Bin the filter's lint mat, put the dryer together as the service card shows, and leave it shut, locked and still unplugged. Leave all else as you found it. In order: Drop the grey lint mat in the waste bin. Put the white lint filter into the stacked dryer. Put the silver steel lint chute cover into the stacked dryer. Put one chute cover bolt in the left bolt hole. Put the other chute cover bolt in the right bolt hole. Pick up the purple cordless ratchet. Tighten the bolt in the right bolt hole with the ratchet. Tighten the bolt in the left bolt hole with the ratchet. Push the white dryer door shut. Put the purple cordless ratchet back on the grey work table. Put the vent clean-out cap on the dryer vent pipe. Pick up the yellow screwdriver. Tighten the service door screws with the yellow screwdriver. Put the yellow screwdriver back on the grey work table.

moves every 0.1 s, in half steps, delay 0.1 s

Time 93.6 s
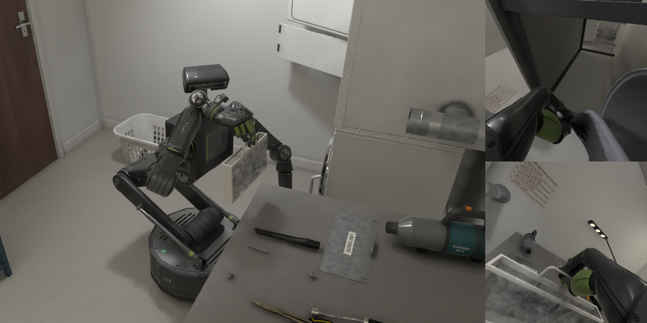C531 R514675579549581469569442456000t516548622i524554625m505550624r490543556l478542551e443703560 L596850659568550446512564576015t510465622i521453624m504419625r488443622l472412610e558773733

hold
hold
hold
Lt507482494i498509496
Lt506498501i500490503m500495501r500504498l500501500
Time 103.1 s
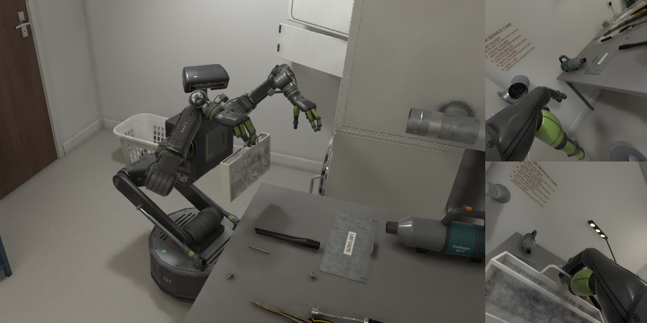C531 R514675579549581469569442456000t516549622i523555625m506549623r490543556l478542551e443702560 L575705670521595477435531570096t515512623i524395625m506393625r490460566l479461559e557686773

hold
hold
hold
hold
hold
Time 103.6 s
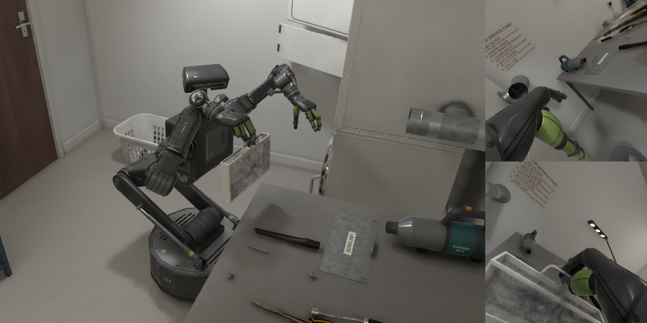C531 R514675579549581469569442456000t516549622i523555625m506549623r490543556l478542551e443702560 L575705670521595477435531570096t515512623i524395625m506393625r490460566l479461559e557686773

hold
hold
hold
hold
hold
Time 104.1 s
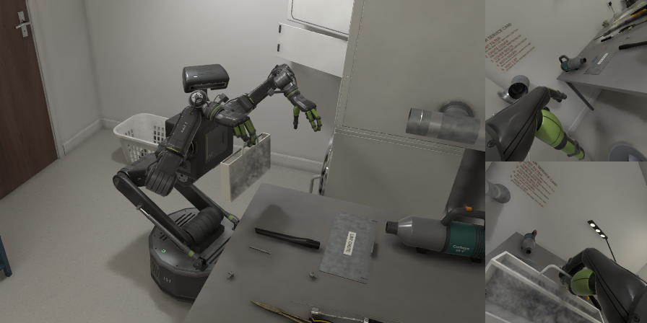C531 R514675579549581469569442456000t516549622i523555625m506549623r490543556l478542551e443702560 L575705670521595477435531570096t515512623i524395625m506393625r490460566l479461559e557686773

hold
hold
hold
hold
hold
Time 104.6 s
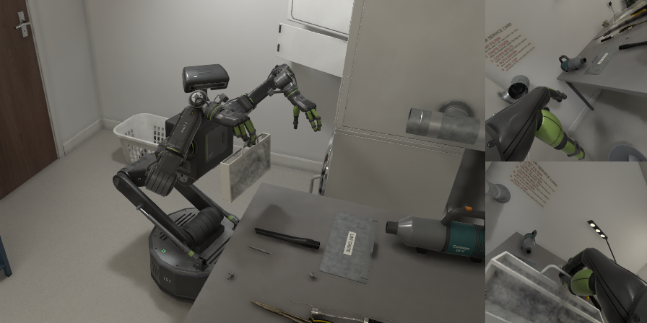C531 R514675579549581469569442456000t516549622i523555625m506549623r490543556l478542551e443702560 L575705670521595477435531570096t515512623i524395625m506393625r490460566l479461559e557686773

hold
hold
hold
hold
hold
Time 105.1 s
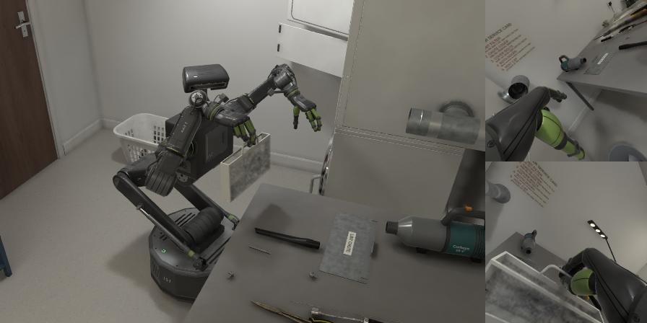C531 R514675579549581469569442456000t516549622i523555625m506549623r490543556l478542551e443702560 L575705670521595477435531570096t515512623i524395625m506393625r490460566l479461559e557686773

hold
hold
hold
hold
hold
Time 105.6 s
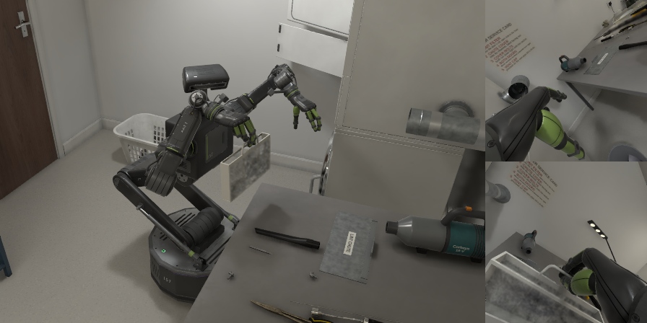C531 R514675579549581469569442456000t516549622i523555625m506549623r490543556l478542551e443702560 L575705670521595477435531570096t515512623i524395625m506393625r490460566l479461559e557686773

hold
hold
hold
hold
hold
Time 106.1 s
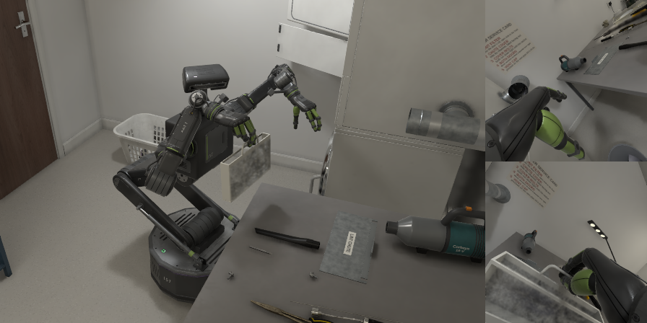C531 R514675579549581469569442456000t516549622i523555625m506549623r490543556l478542551e443702560 L575705670521595477435531570096t515512623i524395625m506393625r490460566l479461559e557686773

hold
hold
hold
hold
hold
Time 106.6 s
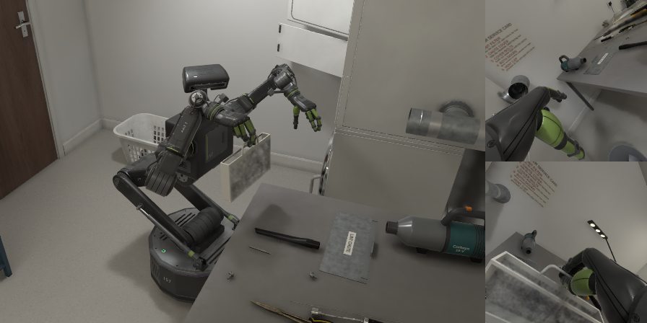C531 R514675579549581469569442456000t516549622i523555625m506549623r490543556l478542551e443702560 L575705670521595477435531570096t515512623i524395625m506393625r490460566l479461559e557686773

hold
hold
hold
hold
hold
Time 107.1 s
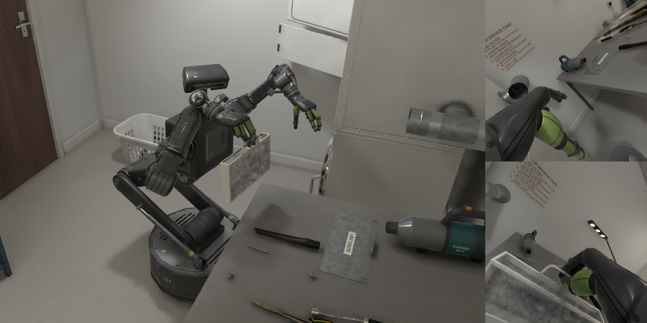C531 R514675579549581469569442456000t516549622i523555625m506549623r490543556l478542551e443702560 L575705670521595477435531570096t515512623i524395625m506393625r490460566l479461559e557686773

L500498500e494492501
R500492500 L500494500e494488501
R500484500e502488501 L500486500e498484499
R499478502e502480501 L500478500e501480498
R500472500e500472500 L500470500e501472498
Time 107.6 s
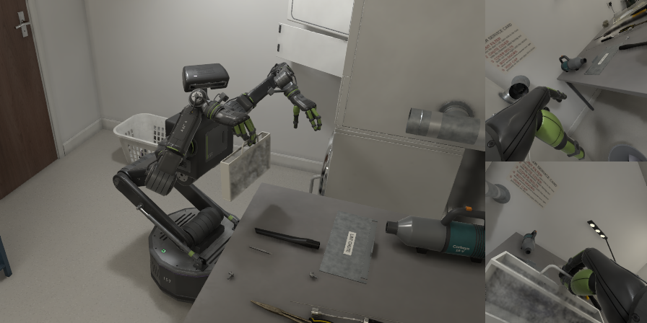C531 R514672579549581469569442456000t516549622i523555625m506549623r490543556l478542551e443700560 L575703670521595477435531570096t515512623i524395625m506393625r490460566l479461559e556683773

R500464500e500464500 L500464500e500464500
R500456500e500458500 L500458500e500458500
R499450502e502454501 L499452502e500456500
R499446502e506450502 L499446502e499454497
R502448501e503452502 L500450500e499454497
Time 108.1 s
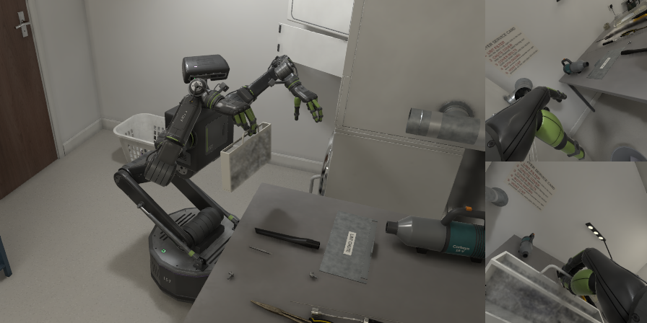C531 R514661579549581469569442456000t516549622i523555625m506549623r490543556l478542551e443688560 L575692670521595477435531570096t515512623i524395625m506393625r490460566l479461559e556671773

R502452501e502454501 L500454500e499456497
R500456500e500458500 L502456501e500458500
R499456502e500458500 L502456501e500458500
R500456500e500458500 L500458500e500458500
R500456500e500458500 L499456502e500458500
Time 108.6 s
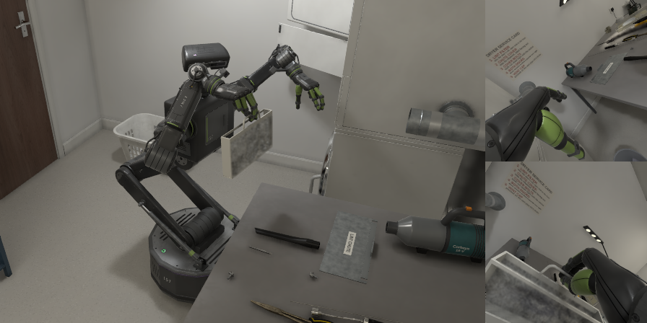C531 R514649579549582469569442456000t516549622i523555625m506549623r490543556l478542551e444676560 L575679670521595477435531570096t515512623i524395625m506393625r490460566l479461559e556660773

R499454502e500458500 L499454502e500456500
R499456502e498458499 L500458500e500456500
R499456502e498458499 L500458500e501456498
R500454500e500456500 L499454502e501456498
R500452500e500454500 L499452502e500454500
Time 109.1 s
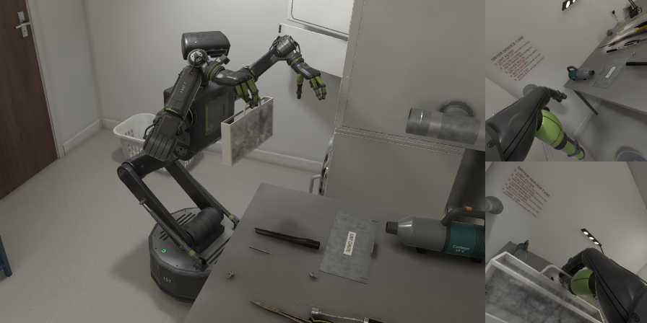C531 R514637579549581469569442456000t516549622i523555625m506549623r490543556l478542551e444664560 L575668670521595477435531570096t515512623i524395625m506393625r490460566l479461559e556648773

R499452502e500454500 L500452500e498454499
R499456502e500458500 L500456500e499456497
R499458502e500460500 L499460502e500460500
R499458502e498460499 L499460502e500460500
R497456501e500458500 L499456502e500458500
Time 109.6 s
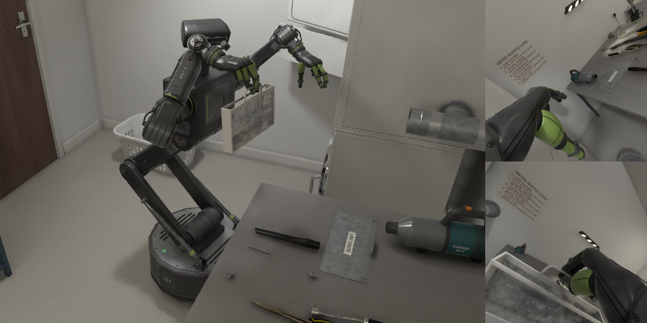C531 R514625579549582469569442456000t516549622i523555625m506549623r490543556l478542551e444653560 L575656670521595477435531570096t515512623i524395625m506393625r490460566l479461559e556636773

R497454501e500458500 L499454502e501456498
R499454502e500456500 L499454502e501456498
R499454502e500456500 L499456502e500456500
R499452502e500454500 L499454502e498454499
R499454502e500456500 L499454502e499456497
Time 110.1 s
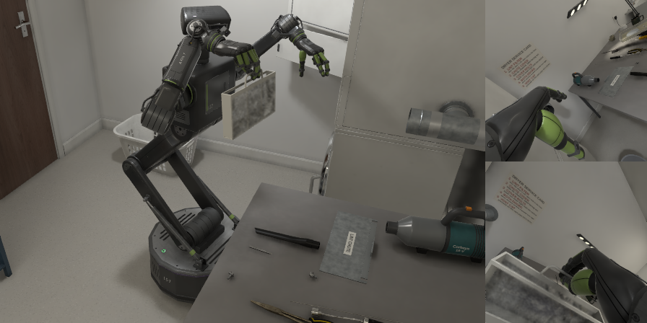C531 R514614579549582469569442456000t516549622i523555625m506549623r490543556l478542551e444641560 L575644670521595477435531570096t515512623i524395625m506393625r490460566l479461559e556624773

R499456502e500458500 L499456502e501458498
R499454502e500456500 L499454502e501456498
R499452502e500454500 L499452502e499454497
R497452501e500456500 L497454501e499454497
R497454501e500456500 L497456501e501456498
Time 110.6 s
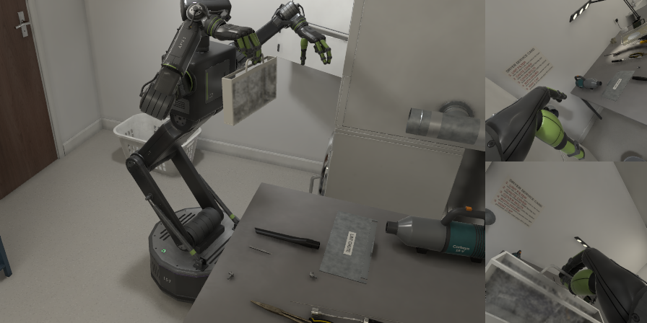C531 R514602579549582469569442456000t516549622i523555625m506549623r490543556l478542551e444629560 L575632670521595477435531570096t515512623i524395625m506393625r490460566l479461559e556612773

R499456502e498456499 L499456502e500456500
R498460503e496458500 L499460502e500456500
R496464502e494462498 L498466503e502460501
R496472502e497472498 L496474502e502470501
R498480503e500482500 L497480501500500500500e500480500
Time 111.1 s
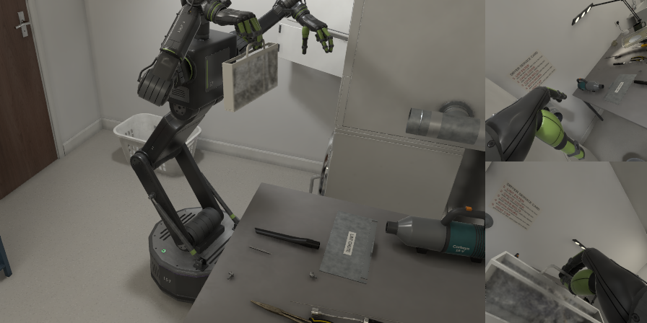C531 R514591579549582469569442456000t516549622i523555625m506549623r490543556l478542551e443619560 L575622670521595477435531570096t515512623i524395625m506393625r490460566l479461559e556601773

R498488503e500492500 L499488502
hold
hold
hold
R497496501
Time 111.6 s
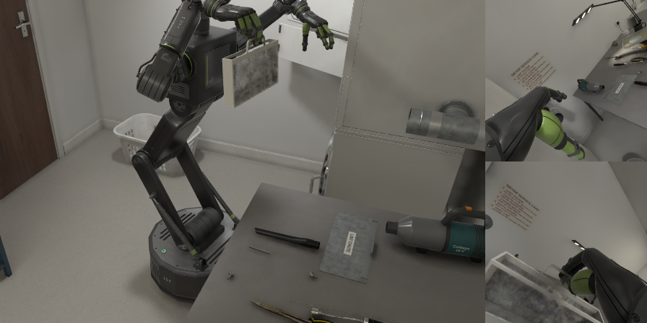C531 R514590579549582469569442456000t516549622i523555625m506549623r490543556l478542551e443618560 L575620670521595477435531570096t515512623i524395625m506393625r490460566l479461559e556600773

hold
hold
B500497501
B498491502
B497482504
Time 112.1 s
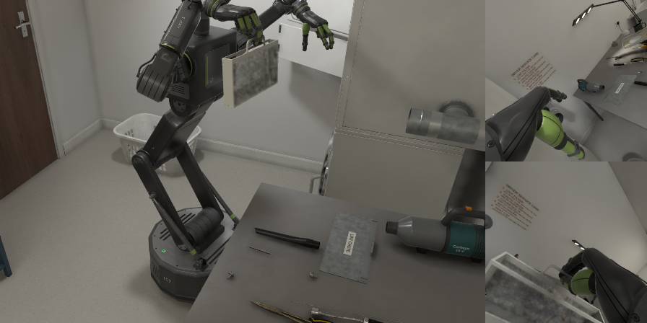C531 R514590579549582469569442456000t516549622i523555625m506549623r490543556l478542551e442618559 L575620670521595477435531570096t515512623i524395625m506393625r490460566l479461559e555600772

L491496496 B495474506
B494466508
B493459509
B492452511
B491447512
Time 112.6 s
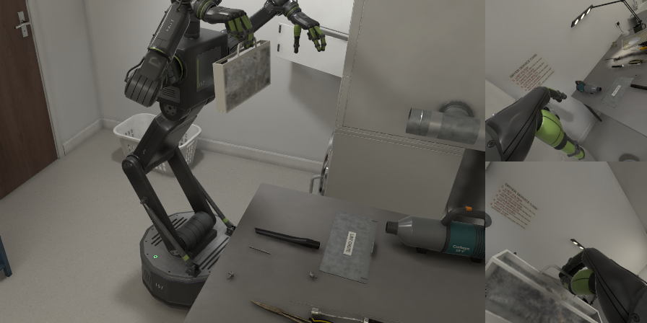C531 R505590567550581470570442458000t516549622i523555625m506549623r490543556l478542551e432618544 L563620660521595478433531568096t515512623i524395625m506393625r490460566l479461559e539600760

B490443513
B490440513
B489438514
B489438514
B490438514
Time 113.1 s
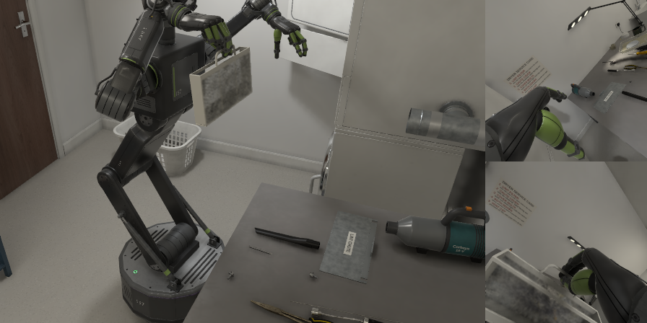C531 R490590545551582473572442462000t516549622i523555625m506549623r490543556l478542551e418617518 L543620641522595479430531564096t515512623i524395625m506393625r490460566l479461559e513600739

B490440514
B490443513
B491446512
B492451511
B493458510
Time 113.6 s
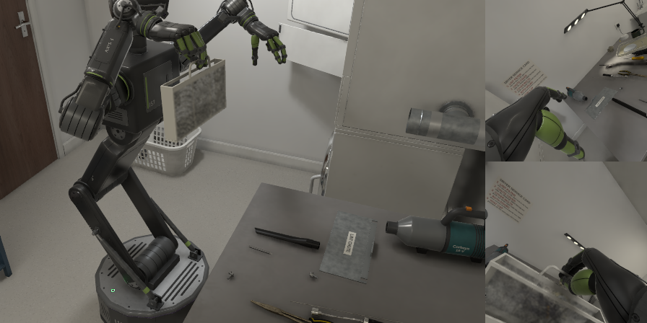C531 R476590522552582475574442465000t516549622i523555625m506549623r490543556l478542551e406618493 L524620620524595481427531561096t515512623i524395625m506393625r490460566l479461559e490600718

B494465508
B495472506
B496480504
B498489503
B501495501
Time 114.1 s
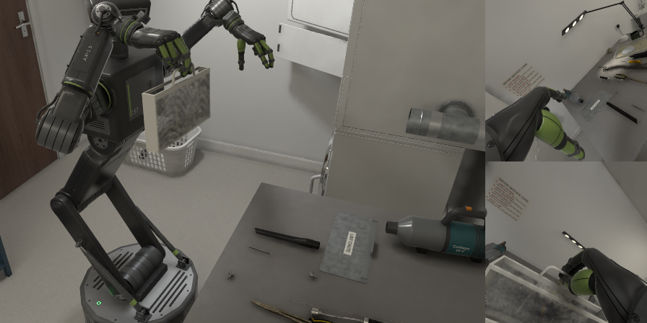C531 R469590510553582477575442467000t516549622i523555625m506549623r490543556l478542551e402617481 L515620610524595481425531559096t515512623i524395625m506393625r490460566l479461559e480601709

B507495501
B516490501
B526484501
B535477502
B543472503
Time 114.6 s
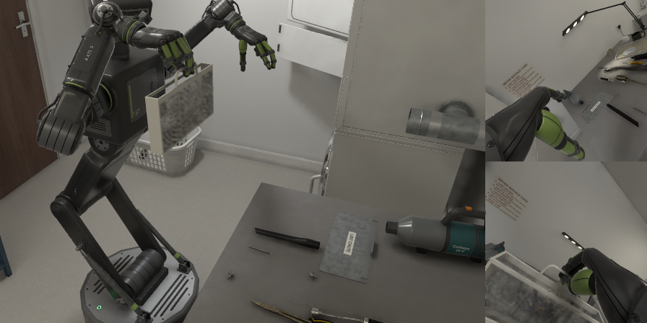C531 R474589505553581476575442468000t516549622i523555625m506549623r490543556l478542551e409618471 L520620604524595480425531559096t515512623i524395625m506393625r490460566l479461559e487600699

B548468503
B552466503
B555465503
B555465503
B553466503
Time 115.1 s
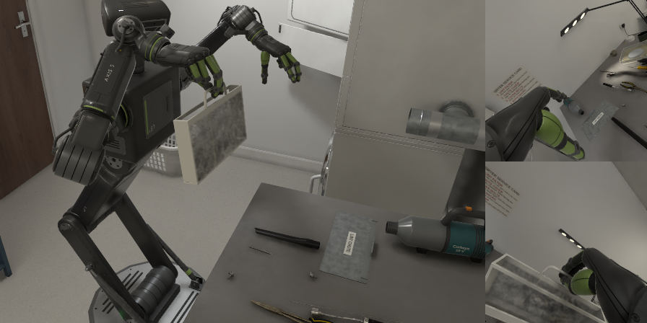C531 R494590476553581477575442468000t516549622i523555625m506549623r490543556l478542551e429618443 L539620576524595481424531558096t515512623i524395625m506393625r490460566l479461559e505600672

B550467503
B546470503
B540474502
B532480501
B522486501
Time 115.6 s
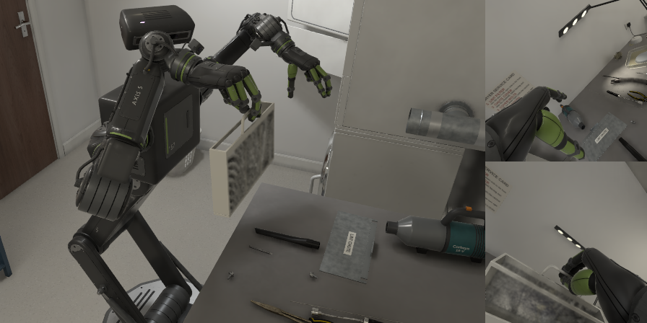C531 R512590451554582478575442469000t516549622i523555625m506549623r490543556l478542551e446617420 L556620552524595482424530557096t515512623i524395625m506393625r490460566l479461559e519600650

B512492501
hold
hold
hold
hold
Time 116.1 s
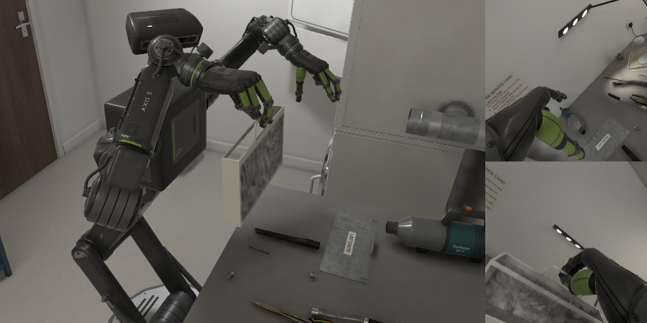C531 R515589449554581478575442469000t516549622i523555625m506549623r490543556l478542551e448617417 L558620550525595481424531557096t515512623i524395625m506393625r490460566l479461559e521600647

hold
hold
hold
hold
hold
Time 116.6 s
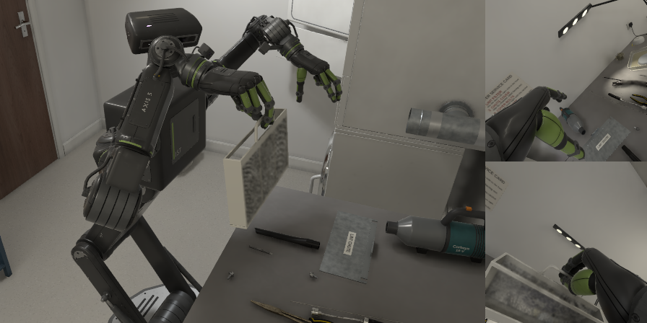C531 R516590448553582478576442469000t516549622i523555625m506549623r490543556l478542551e448618417 L559620549524595482424530557096t515512623i524395625m506393625r490460566l479461559e521600647

hold
hold
hold
hold
hold
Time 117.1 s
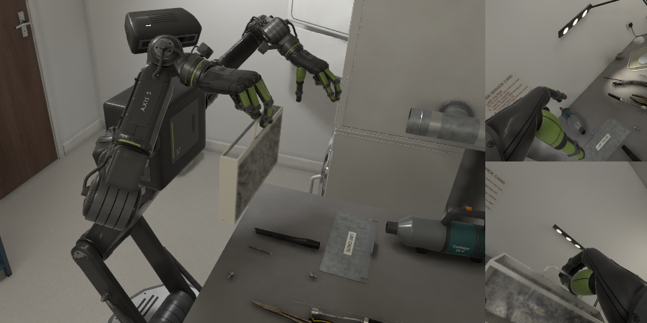C531 R515590448554582478576442469000t516549622i523555625m506549623r490543556l478542551e448618417 L559620549524595482424531557096t515512623i524395625m506393625r490460566l479461559e521600647

hold
hold
hold
hold
hold
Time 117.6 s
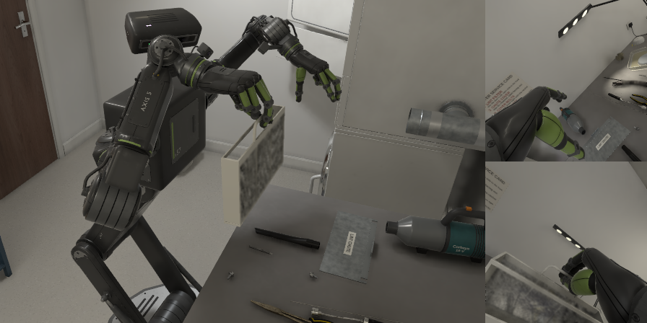C531 R515590448554582478575442469000t516549622i523555625m506549623r490543556l478542551e448617417 L559620549525595482424531557096t515512623i524395625m506393625r490460566l479461559e521600647

hold
hold
hold
hold
hold
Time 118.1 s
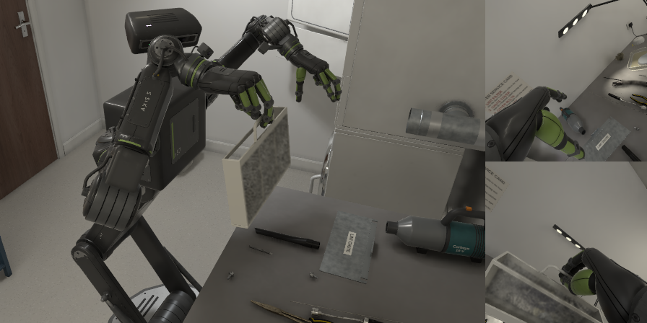C531 R515590448554582478575442469000t516549622i523555625m506549623r490543556l478542551e448617417 L559620549524595482424531557096t515512623i524395625m506393625r490460566l479461559e521600647

hold
L515528495502498501500t500485501i500511500m500512500
L534560491502494504500t500484501i500512500m500513500
L545582489501492506500t500485501i500512500m500513500
L549588486501492506500t500488500i500512500m500513500e528518482
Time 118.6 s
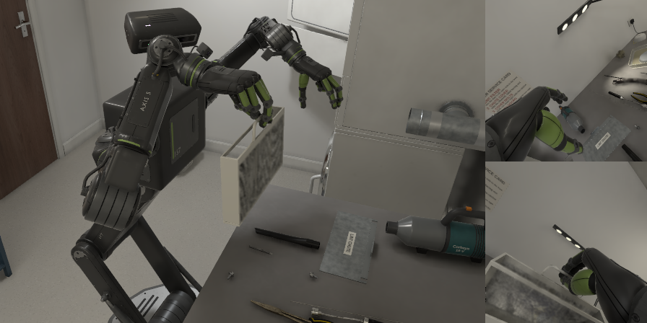C531 R515590448554581478575442469000t516549622i523555625m506549623r490543556l478542551e448618417 L564629548523596483422528555078t515498624i524406625m506404625r490460566l479461559e525603645

L549592486504492505500t500486500i500514500m500512500e530514476
L549590486504492505500t500486500i500513500m500512500e532516473
L549590486502492504500t500489500i500512500m500512500e534520470
L551590488502492504500t500491500i500512500m500512500e536522466
L551592488501492506500t500491500i500512500m500512500e535524463
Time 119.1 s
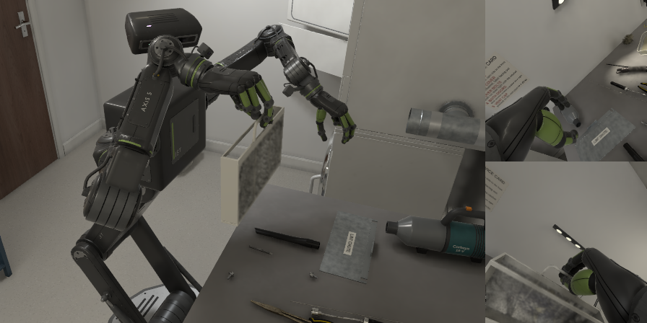C531 R515590448554582478575442469000t516549622i523555625m506549623r490543556l478542551e448617417 L578654544519597488416522550043t515481625i524425625m506422625r490460566l479461559e534608637

R499498502 L551592488503492507500t500491500i500505500m500511500
L552590486504492505500t500497500i500505500m500505500
L552590486502492504500t500496500m500504500
L551590488502492504500t500495498i500504499m500502499e534536451
L551590488502492504500t500498500i500501500m500502500e532536447
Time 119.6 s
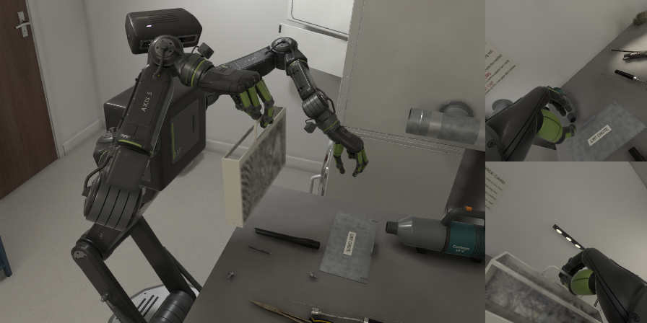C531 R516590448554582478575442469000t516549622i523555625m506549623r490543556l478542551e448617417 L592680540513599492412515544023t515472625i524435625m506434625r490460566l479461559e544616625

L551590488502490504500t500491498i499504499m500504499r500500499l500500499e530540446
L552590486502490504500t500502501i500498501m500499501r499500500l500500501e528546442
L552590486502492504500t500493498i500504499m500503499r500500499l500500499e525550440
L551590488501492506500t500504501i501498501m500499501r500500501l500500501e521552438
L547580490502492504500
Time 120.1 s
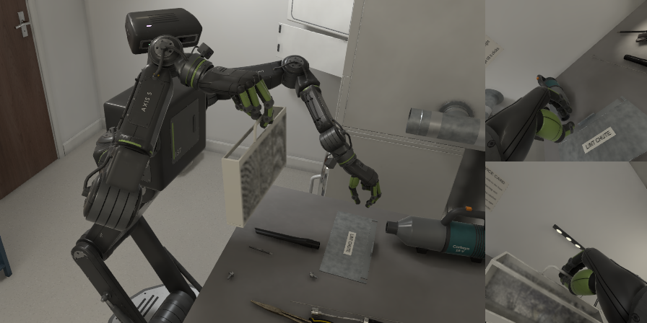C531 R516590448554582478575442469000t516549622i523555625m506549623r490543556l478542551e448617417 L606706536509600496408509538014t515466623i523438625m506437625r490460566l479461559e551628610

L540564490501494503500m500498501
L523536494500496500500i500499500
hold
L499496502
hold
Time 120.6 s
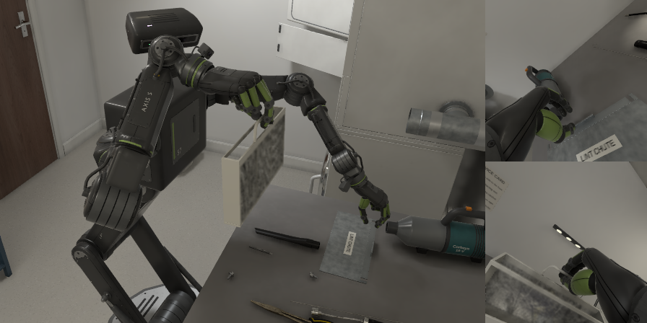C531 R516590448554582478576442469000t516549622i523555625m506549623r490543556l478542551e448617417 L613718534507600497406507534020t515470624i524436625m506436626r490460567l479461560e552635603

L499498502500500500500
hold
L499498502
hold
hold
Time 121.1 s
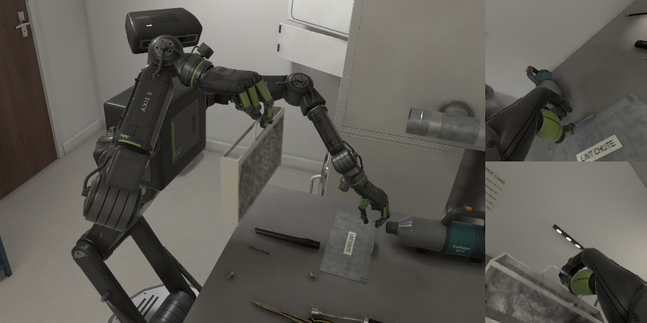C531 R516590448554582478575442469000t516549622i523555625m506549623r490543556l478542551e448617417 L613718534507600498406507534020t515470624i524436625m506436626r490460567l479461560e552635603

L498496503
hold
L498496503
hold
hold
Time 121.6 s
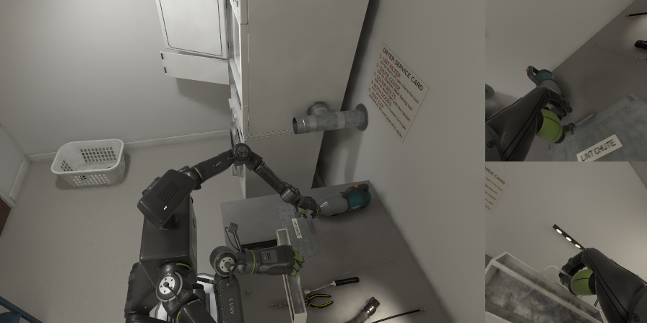C547 R530717349558582506581442509000t516549622i523555625m506549623r490543556l478542551e485745290 L575845471507600501401507486020t515470624i524436625m506436626r490460567l479461560e489762503

hold
L504520500
L512542500500498500500
L513554499
L512552498500498500500
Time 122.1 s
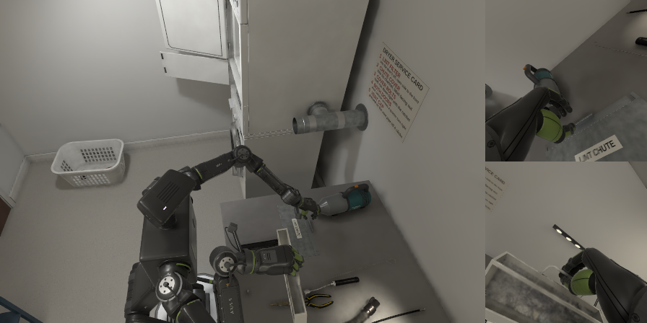C547 R530717349558582506581442509000t516549622i523555625m506549623r490543556l478542551e485745290 L577851471507600501401507485020t515470624i524436625m506436626r490460567l479461560e491768500

L509546500e514534472
L504538500e510526476
L500532500
L498530501
L498530501
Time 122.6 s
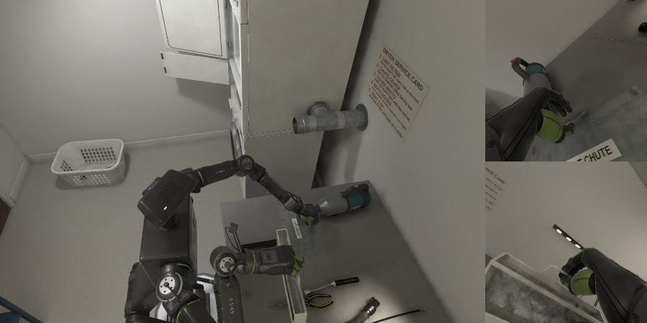C547 R530717349558582506581442509000t516549622i523555625m506549623r490543556l478542551e485745290 L579863471506600501401507484020t515470624i524436625m506436626r490460567l479461560e493775494

L498526501
L498516501
hold
hold
hold
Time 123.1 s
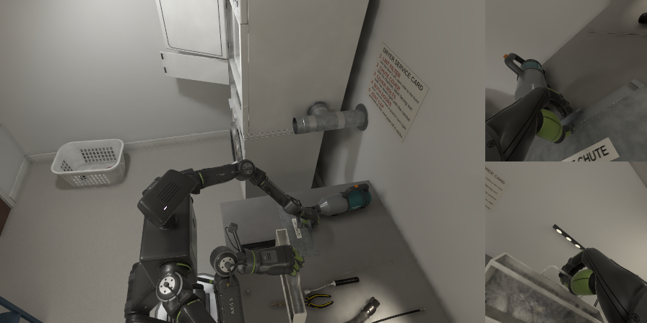C547 R530717349558582506581442509000t516549622i523555625m506549623r490543556l478542551e485745290 L579868471507600501401507484020t515470624i524436625m506436626r490460567l479461560e493779493

L497500502
L498504501
L498506501
L497506499
L496506500
